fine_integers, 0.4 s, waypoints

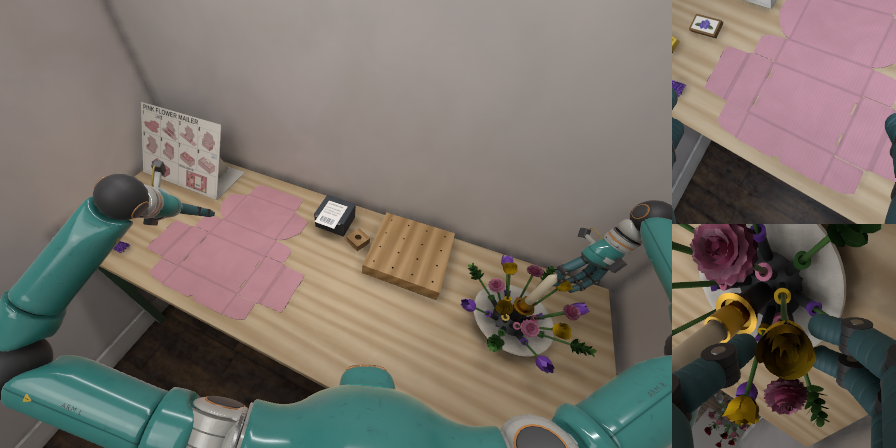R 461 -499 182, -19 35 -92, 15 -91 -38, 32, tips 0 -26 145, 12 23 146, -12 24 147. L 456 465 385, 60 23 -77, 8 -97 -23, 126, tips 0 75 145, 12 -74 147, -12 -74 147. Base. Camera 11 39 898, 64 8 -76, 10 -99 -2
46082,-49863,18165,-27428,-2539,2301,3211,0,-2578,14490,1152,2320,14604,-1152,2365,14655,45626,46518,38463,-27397,31,-9282,12610,0,7512,14545,1151,-7407,14654,-1152,-7407,14654,0,0,0

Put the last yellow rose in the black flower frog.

47523,-49988,22646,-27432,-2547,2290,5890,0,-3845,14492,1152,3715,14607,-1152,3756,14657,45623,46522,38469,-27339,29,-9486,12610,0,7515,14544,1152,-7407,14654,-1151,-7407,14654,3,48,4
